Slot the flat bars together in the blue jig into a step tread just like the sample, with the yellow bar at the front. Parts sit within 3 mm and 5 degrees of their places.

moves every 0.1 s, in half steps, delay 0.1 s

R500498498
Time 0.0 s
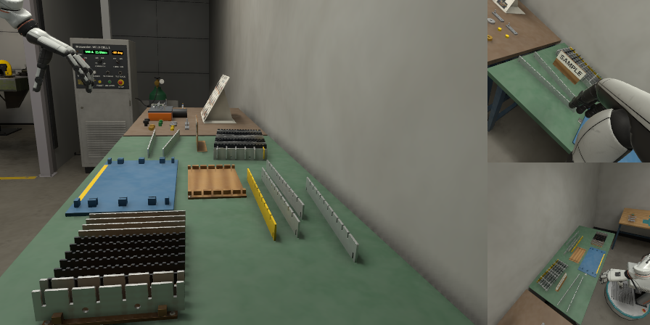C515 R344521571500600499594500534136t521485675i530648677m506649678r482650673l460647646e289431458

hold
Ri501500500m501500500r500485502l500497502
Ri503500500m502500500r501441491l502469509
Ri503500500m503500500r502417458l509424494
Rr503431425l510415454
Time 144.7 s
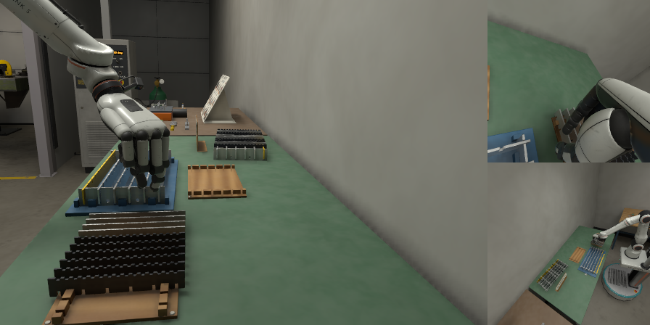C515 R450560436502600498582498443004t522547676i522583678m509562605r486557594l470556585e344432423

R506500430498524500500t500504499i500498499m500499500r499500500l501500500
R506502430498524500500t501508498i501494498m500500497r500500497l500501498
R504502432498524500500t500499501i500503501m500500501r500500501l500500501
R504500432498524500500t500500501i500502501m500500501r500500501l500500501
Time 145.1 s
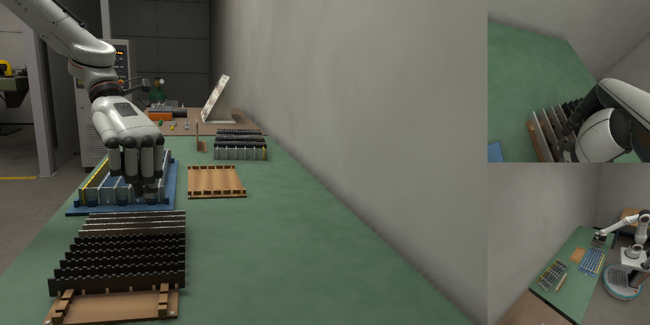C515 R452561421501600499570499429000t522552675i523577676m509561604r485557592l470556583e346432421

R506500430498524500500t500504499i500497499m500500498r500501498l501500498
R506500432500524500500t499499501i499504501m500500501r500500501l501500501
R506502432500524500500t499497501i499505501
R506502432498524500500
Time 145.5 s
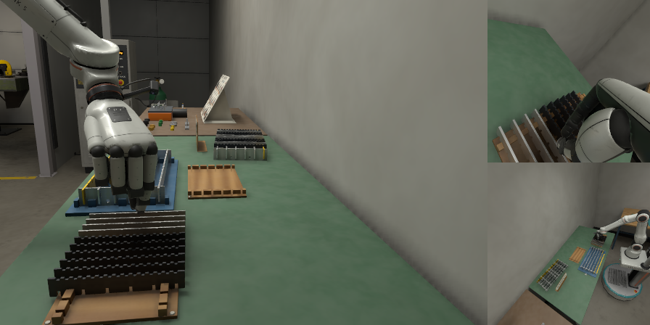C515 R453561406500600500557500418000t522554675i523577676m509562603r486558591l470556582e349433420

R506502432498522500500
R506500432498522498500
R504500432498524498500
R504500432500524500500
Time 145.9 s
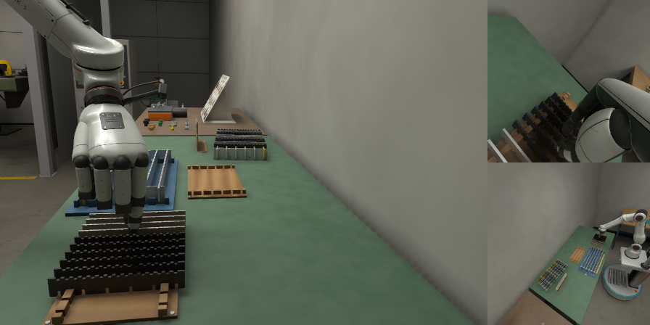C515 R454562391500600500541500409001t521549677i522582678m509562606r486557594l470556585e354434418

R505504436500522500500
R505504438498520500500
R503504447498518500500
R502506457498516500500
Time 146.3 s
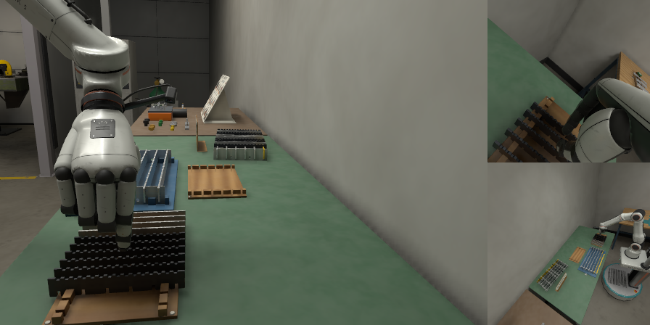C515 R455562377500600501525501403001t521549677i522583678m509562606r486557594l470556585e359436415

R502508467498512498500
R502510475498508500500
R499506484498506500500
R499506492
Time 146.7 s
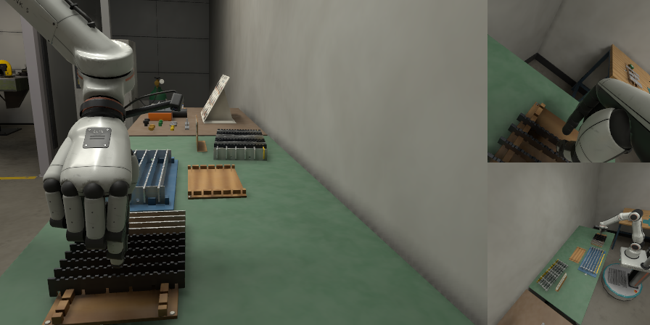C515 R456564370500600500517501401001t521549677i522583678m509562606r486557594l470556585e364438412

hold
hold
hold
hold
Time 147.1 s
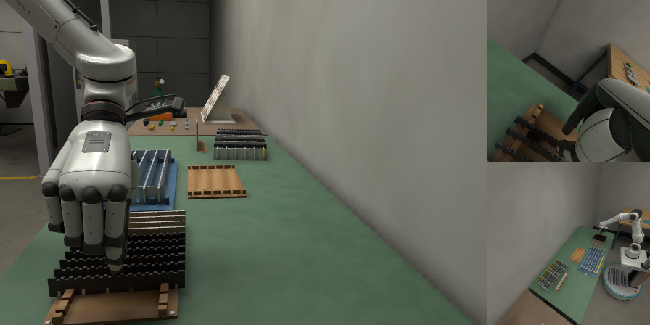C515 R456565368499600500515500401001t521549677i522583678m509562606r486557594l470556585e365438412

hold
R498498502
hold
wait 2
R497510496502500498500
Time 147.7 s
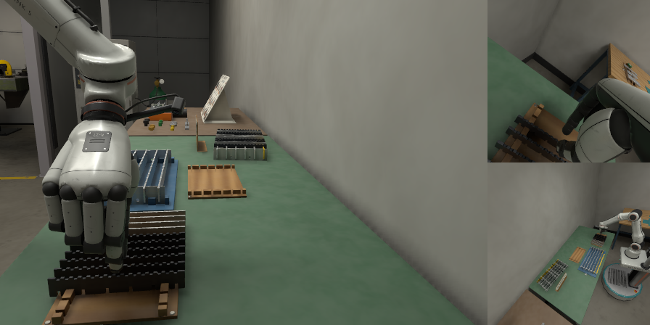C515 R456565369499600500515500401001t521549677i522583678m509562606r486557594l470556585e364438412

R499520492
R497524492
R499522496
R498520498
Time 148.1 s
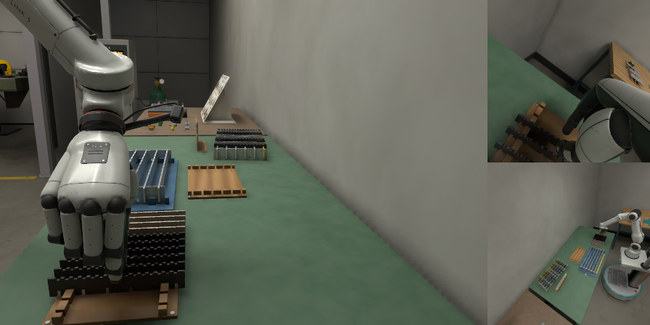C515 R456569368500600501515501401001t521549677i522583678m509562606r486557594l470556585e366439412

R498518500
R500512498
R500508498t500503500i500499500
R499504504t500506500i500496500
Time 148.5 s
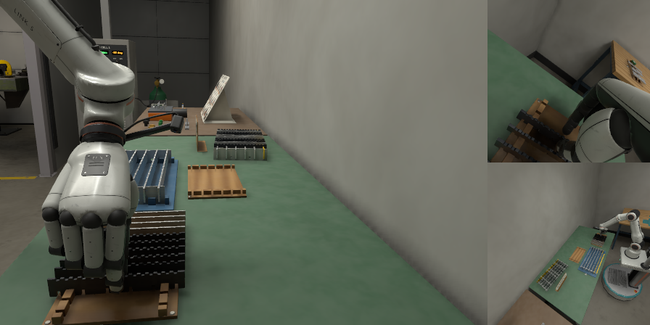C515 R456573367500600500515500401001t521549677i522582678m509562606r486557594l470556585e369440411

R496502511t500501500
Ri500496500
Ri500496500
R498498502i501496500
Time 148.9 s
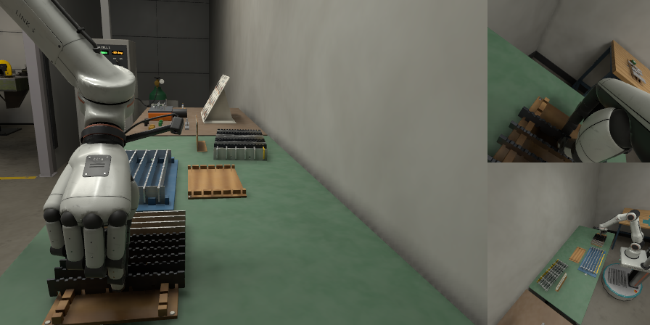C515 R456574368500600500515500401000t521554676i523579678m509562606r486557594l470556585e369440411

Rt500498501
Rt501504499i501495498m500500498r500500499l500500499
Rt501510497i501490496m500499495r500500496l500500496
Rt501514495i502486494l501500496
